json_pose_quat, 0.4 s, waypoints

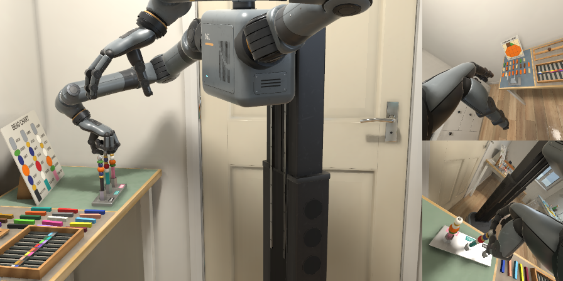R 364 -435 152, -6 3 -100, -82 57 6, 3, tips 17 31 107, 25 57 109, 6 44 69, -13 40 61. L 464 274 471, 6 -1 -100, -100 0 -6, 96, tips 17 13 122, 29 -106 123, 6 -107 125, -18 -107 121. Base. Camera 723 1416 639, -36 -90 -23, -93 38 -2
{"right": {"position": [0.364, -0.435, 0.152], "rotation": [0.020, 0.461, -0.887, -0.026], "gripper": 0.003, "thumb": [0.017, 0.031, 0.107], "index": [0.025, 0.057, 0.109], "middle": [0.006, 0.044, 0.069], "ring": [-0.013, 0.040, 0.061]}, "left": {"position": [0.464, 0.274, 0.471], "rotation": [0.017, -0.706, 0.707, -0.026], "gripper": 0.096, "thumb": [0.017, 0.013, 0.122], "index": [0.029, -0.106, 0.123], "middle": [0.006, -0.107, 0.125], "ring": [-0.018, -0.107, 0.121]}, "base": [0.000, 0.000, 0.000]}

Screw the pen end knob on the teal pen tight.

{"right": {"position": [0.365, -0.439, 0.151], "rotation": [0.015, 0.227, -0.973, -0.027], "gripper": 0.001, "thumb": [0.018, 0.037, 0.105], "index": [0.025, 0.053, 0.107], "middle": [0.006, 0.044, 0.064], "ring": [-0.013, 0.041, 0.057]}, "left": {"position": [0.464, 0.273, 0.471]}}
